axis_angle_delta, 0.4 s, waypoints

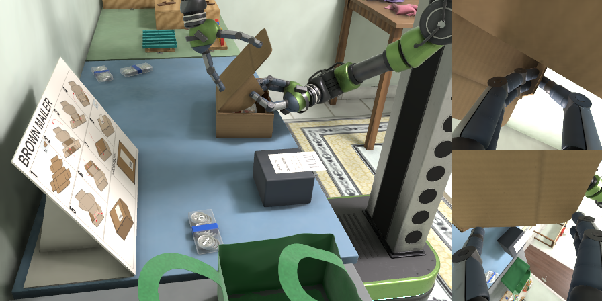R 534 93 1002, -74 33 -59, -62 0 78, 126, tips 0 -75 146, 12 74 147, -12 74 146. L 488 102 937, 97 -6 22, 16 88 -44, 0, tips 0 21 143, 12 9 142, -12 2 145. Base. Camera 722 1138 1416, -13 -83 -54, -99 14 2

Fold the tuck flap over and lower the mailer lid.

right position: -1.1 0.7 -1.5; rotation: -0.01 0.03 -1.00 5.4; thumb: 0.0 0.0 -0.1; index: 0.0 0.0 0.0; middle: 0.0 0.0 0.0
left position: 0.0 -0.1 -0.2; rotation: 0.97 -0.11 0.21 9.0; thumb: 0.0 -2.3 -0.9; index: 0.0 1.0 -0.6; middle: 0.0 3.2 -2.7
base: 0.0 0.0 0.0
